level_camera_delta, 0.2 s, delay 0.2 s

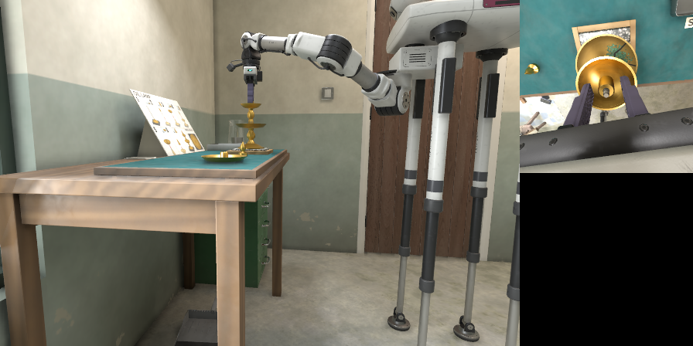R -36 -133 1225, -1 100 0, 4 0 100, 39. Base. Camera 894, 0 12 99, 100 0 0

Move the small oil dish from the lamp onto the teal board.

R500504500500500500500
